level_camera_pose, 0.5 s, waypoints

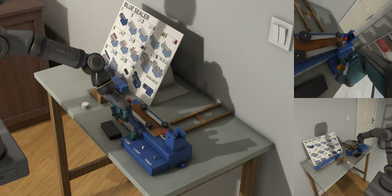R -86 934 1321, -1 100 0, 80 1 -60, 6, tips 14 25 90, 16 50 92, 5 38 53. Base. Camera 1018, 0 54 84, 100 0 0
R478734580499600500580501440006t500500500i500500500m500500500 B500500500

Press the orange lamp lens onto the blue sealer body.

R496740559500600500575500434000t503516492i502486491
